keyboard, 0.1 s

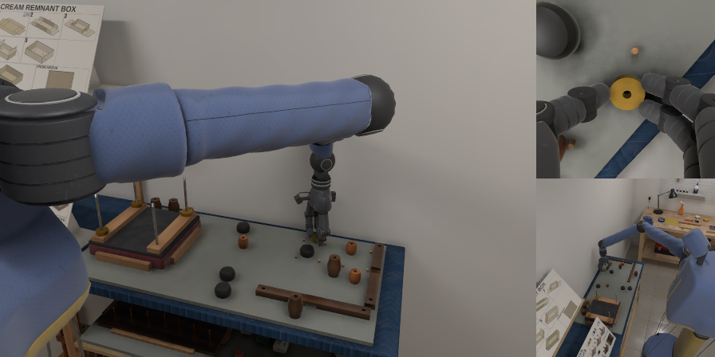R 170 764 1235, 0 100 -1, -22 1 98, 30, tips 0 -28 176, 15 25 177, -15 25 177. Base. Camera 801, 0 41 91, 100 -1 0

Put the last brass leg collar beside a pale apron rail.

> x17 middle 0 -1 -1
